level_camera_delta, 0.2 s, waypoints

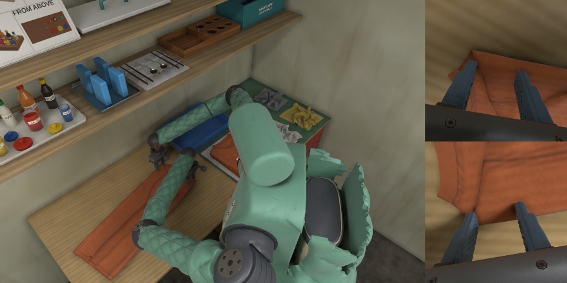R -308 1410 1208, 0 100 0, -54 0 -84, 45. L -119 1398 1093, 1 100 1, -53 1 -85, 46. Base. Camera 1440, 0 71 71, 100 0 0

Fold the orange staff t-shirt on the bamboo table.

R500503500 L500503500 B500500500
